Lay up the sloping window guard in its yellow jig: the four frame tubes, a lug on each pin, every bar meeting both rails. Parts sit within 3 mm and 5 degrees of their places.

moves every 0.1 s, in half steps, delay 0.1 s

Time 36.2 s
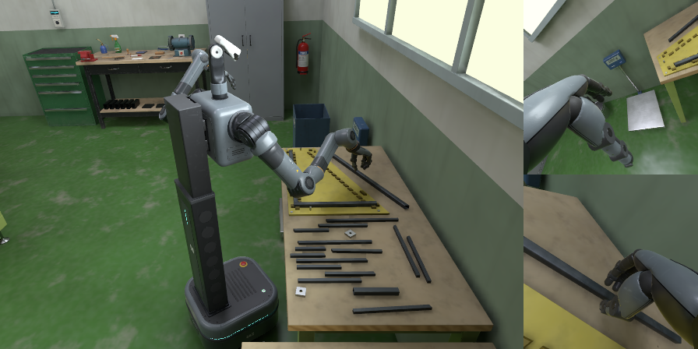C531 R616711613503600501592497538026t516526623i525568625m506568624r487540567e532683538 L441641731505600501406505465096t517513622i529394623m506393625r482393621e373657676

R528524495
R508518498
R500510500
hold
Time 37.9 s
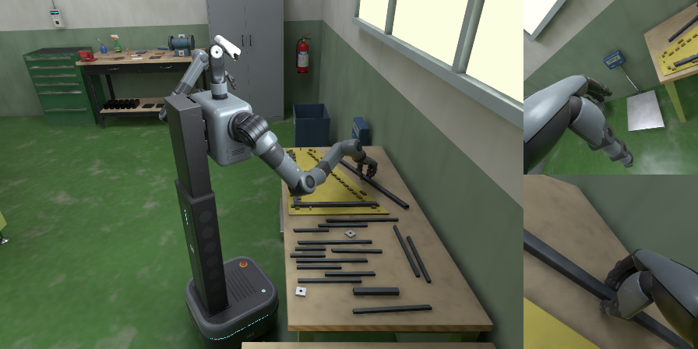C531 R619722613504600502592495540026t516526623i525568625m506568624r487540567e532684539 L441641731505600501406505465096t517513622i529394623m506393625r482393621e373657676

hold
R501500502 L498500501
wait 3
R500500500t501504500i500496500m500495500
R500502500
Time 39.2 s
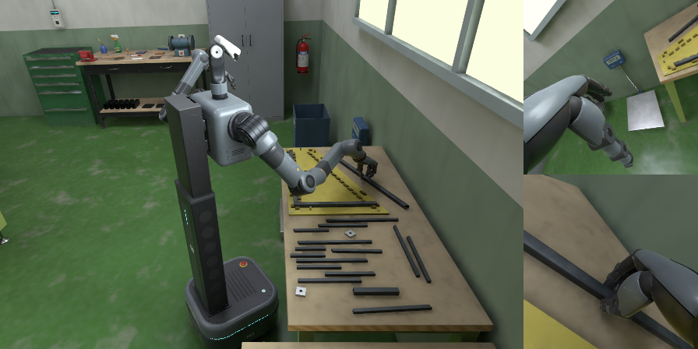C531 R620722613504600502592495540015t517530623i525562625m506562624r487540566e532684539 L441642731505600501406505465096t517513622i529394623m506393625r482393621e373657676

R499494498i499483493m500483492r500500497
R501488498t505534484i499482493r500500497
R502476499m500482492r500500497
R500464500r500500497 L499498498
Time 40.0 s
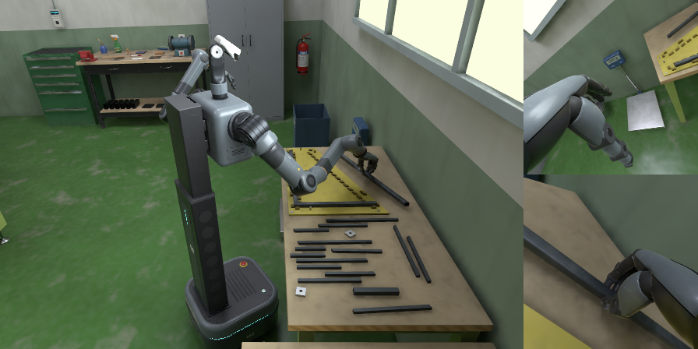C531 R620714613504600502592495540014t517532623i525562624m506562624r487541558e533682538 L441641731505600501406505465096t517513622i529394623m506393625r482393621e373657676

Rr500501499
hold
L498500499
hold
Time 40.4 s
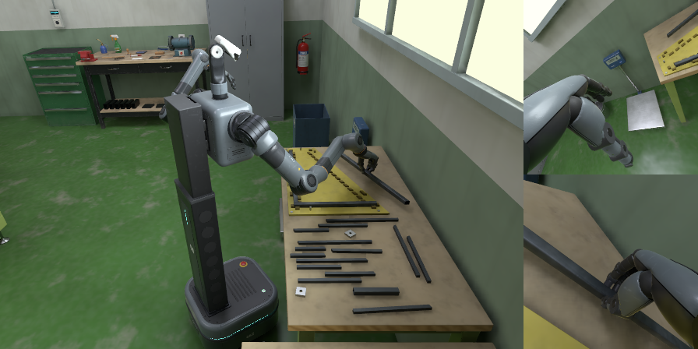C531 R620714613504600502592495540014t517532623i525562624m506562624r487542557e533682539 L441641731505600501406505465096t517513622i529394623m506393625r482393621e373657676

R499494498
hold
hold
hold
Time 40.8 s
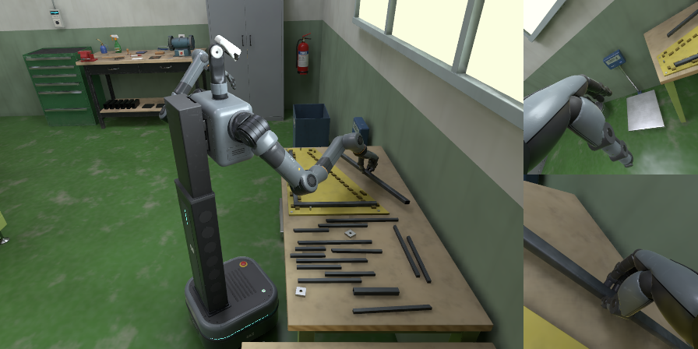C531 R620714613504600502592495540014t517532623i525562624m506562624r487542557e533682539 L441641731505600501406505465096t517513622i529394623m506393625r482393621e373657676

R492490502
R485482504
R466476511
R443472519500502500500
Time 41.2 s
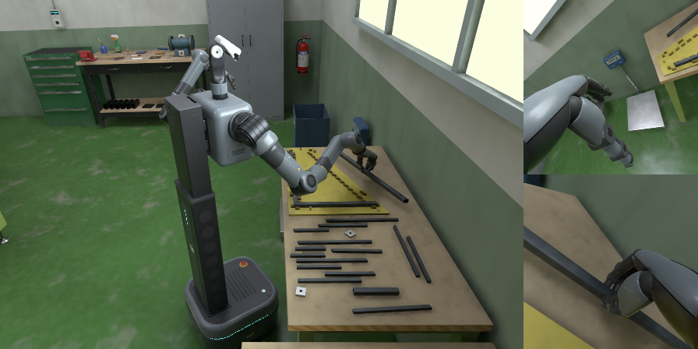C531 R616711614504600502592495540014t517532623i525562624m506562624r487542557e532683538 L441641731505600501406505465096t517513622i529394623m506393625r482393621e373657676

R418478526498504501500
R407486531498504501500e471522499
R403496532496504501500e471522501
R411502530497504503500e470520506
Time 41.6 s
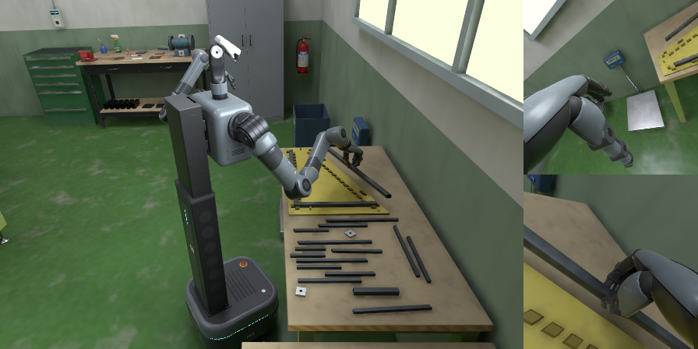C531 R597709620504600500593496537014t517532623i525562624m506562624r487542557e526688538 L441641731505600501406505465096t517513622i529394623m506393625r482393621e373657676

R431508522
R456510514
R477510506498502501500
R490506503 L501500498
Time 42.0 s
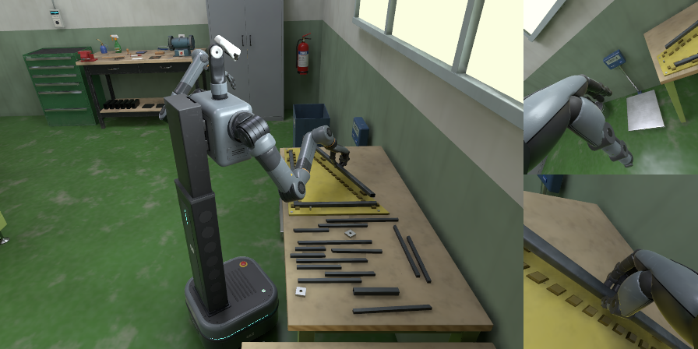C531 R587711624504600499593497536014t517532623i525562624m506562624r487542557e522691539 L441641731505600501406505465096t517513622i529394623m506393625r482393621e373657676

hold
hold
hold
R500502500499498502500
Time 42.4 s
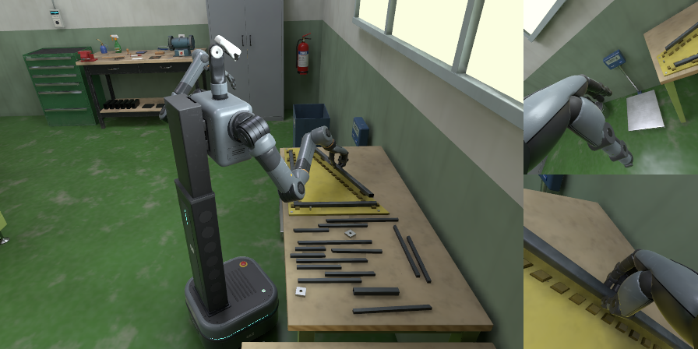C531 R587712624503600499593497535014t517532623i525562624m506562624r487542557e521691539 L441642731505600501406505465096t517513622i529394623m506393625r482393621e373657676

R500506500497498505500
R501508502499498504500 L498500501
R501508502
R500510500
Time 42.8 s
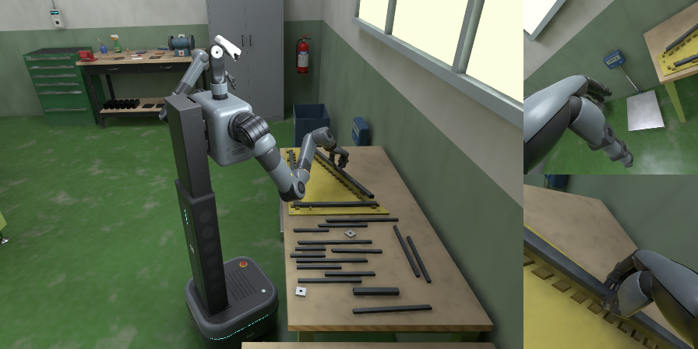C531 R587714624500600498593500537014t517532623i525562624m506562624r487542557e522690539 L441642731505600501406505465096t517513622i529394623m506393625r482393621e373657676

R498510499
R499510498
R501510496
R501508496
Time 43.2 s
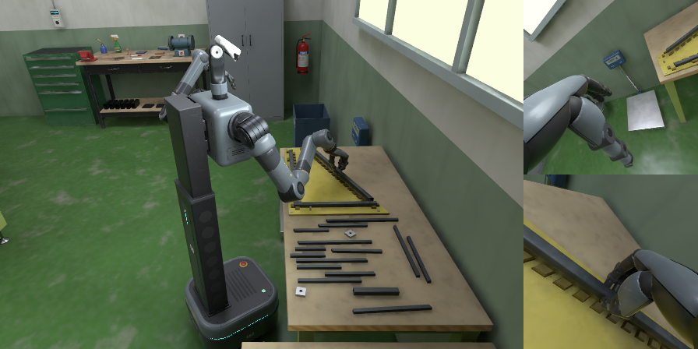C531 R587717623501600498593500537014t517532623i525562624m506562624r487542557e521691539 L441642731505600501406505465096t517513622i529394623m506393625r482393621e373657676

R500506494
R502504493
R502502493
hold
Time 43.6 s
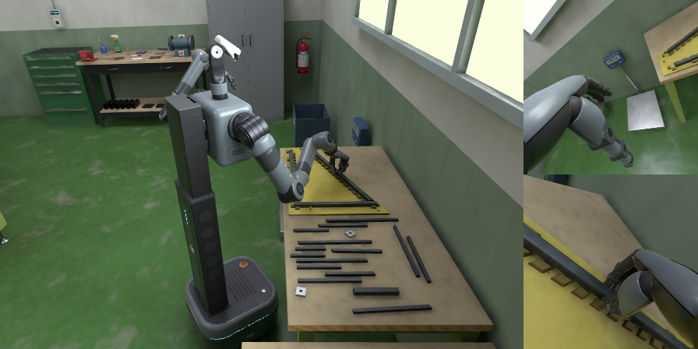C531 R587719622501600498593500537013t517532623i525562624m506562624r487542557e520691538 L441642731505600501406505465096t517513622i529394623m506393625r482393621e373657676

hold
hold
R498500501t502518494i499490497m500491496
R498502501t500501500i500499500m500499500
R499498498t500499500i500501500m500501500
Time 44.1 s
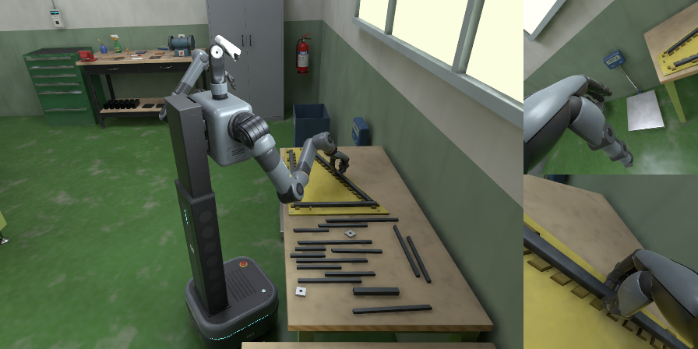C531 R587719622501600498593500537015t517531623i525563625m506563625r487542557e520691538 L441642731505600501406505465096t517513622i529394623m506393625r482393621e373657676

R499494498t500499500i500501500m500501500
R499484498t500499499i500502499m500502499
R499472498t500498500i500502500m500502500
R499460488500504500500t500496500i500504500m500504500r500500501
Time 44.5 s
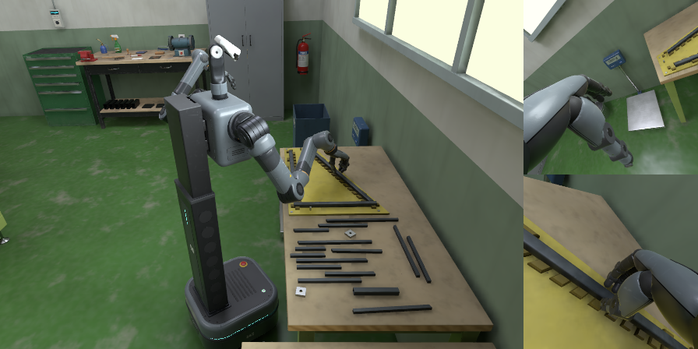C531 R587716622501600498593500537020t517529623i525565624m506565624r487542557e521691538 L441642731505600501406505465096t517513622i529394623m506393625r482393621e373657676

R497456474500508500500i500502500m500503500r500499505
R496466447498516501500i500501500r500499505
R495482419498526501500r500499506
R494494392498534501500t500500501r500499505e465508445
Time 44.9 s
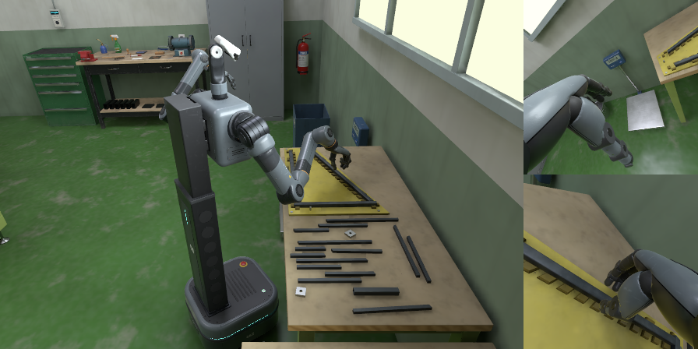C531 R587709614501600498596500528025t517526623i525568624m506568624r487541562e520691536 L441642731505600501407505465096t517513622i529394623m506393625r482393621e373657676

R493500378498538501500e456506437
R493502372498540501500r500500502e451506439
R491500372498540501500
R492500374498540499500
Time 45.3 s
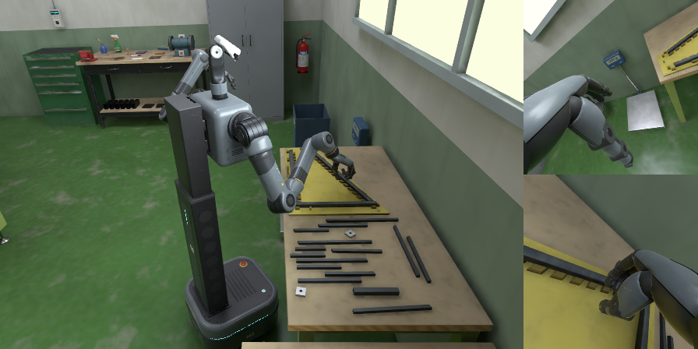C531 R585708587500600498600500500025t516526624i525568625m506568624r487540566e511693523 L441642731505600501406505465096t517513622i529394623m506393625r482393621e373657676

R493502372498540499500
R492502370498540501500
R493502372498540501500
R492502370498542499500e451490463
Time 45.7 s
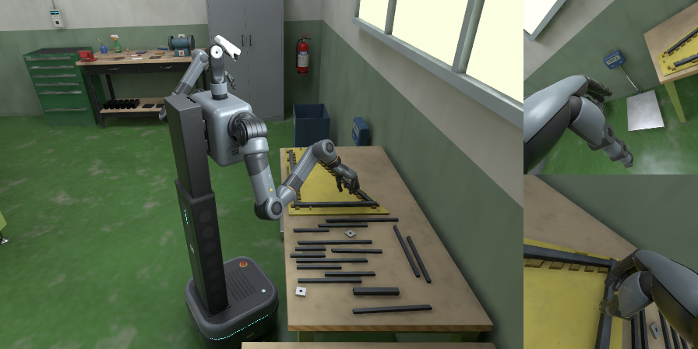C531 R583708559500600497596499471025t516526624i525568625m506568624r487540566e498693513 L441642731505600501406505465096t517513622i529394623m506393625r482393621e373657676

R491502372498542499500
R491502370498540501500
R491502372498540501500
R493502372498542499500
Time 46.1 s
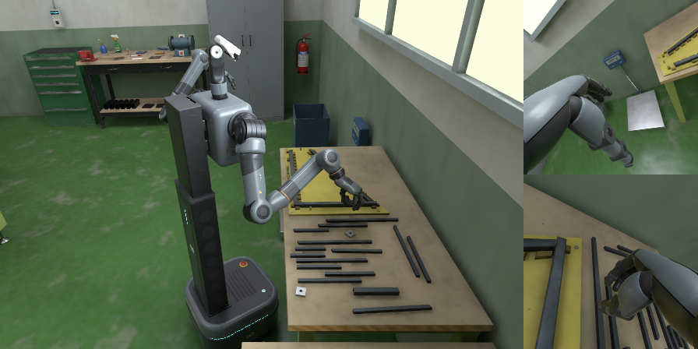C531 R581708527499600497580499440025t516526624i525568624m506568624r487540566e485691506 L441642731505600501406505465096t517513622i529394623m506393625r482393621e373657676

R493502373498540499500e477492483
R493502373498540499500e483490484
R492500370498540499500e489492489
R492500368498540499500e496494491
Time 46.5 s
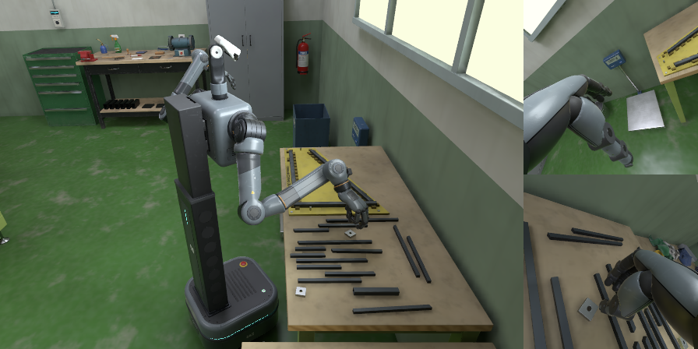C531 R580708499500600496558497419025t516526624i525568624m506568624r487540566e481689503 L441641731505600501406505465096t517513622i529394623m506393625r482393621e373657676

R493502372499540498500e504494491
R493502373499540498500e511494489
R493500372498540499500e519492487
R493500373498540499500e525490485
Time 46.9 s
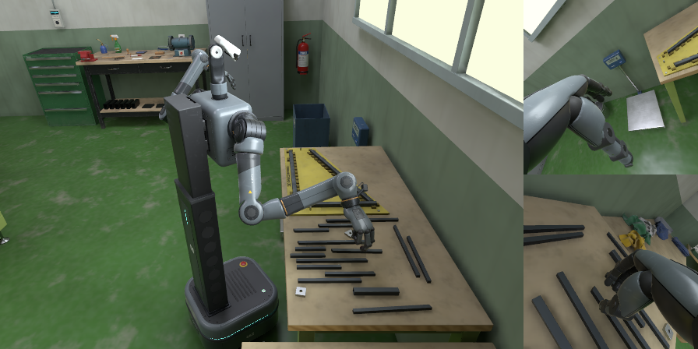C531 R578709471500600497531497405025t516526624i525568624m506568624r487540566e483688500 L441642731505600501406505465096t517513622i529394623m506393625r482393621e373657676

R493502373498540499500e530486482
R493506380497538497500e532484481
R494512392497534497500
R497520418498526499500
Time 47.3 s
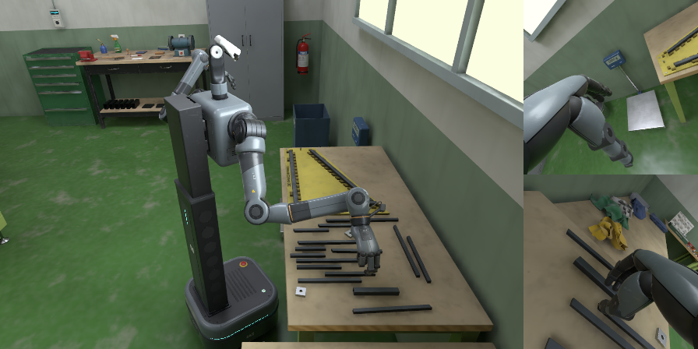C531 R576710445500600496503496400025t516526624i525568625m506568624r487540566e490684496 L441641731505600501406505465096t517513622i529394623m506393625r482393621e373657676

R499522451498516499500
R500520475
R502514491500502500500
R500508500
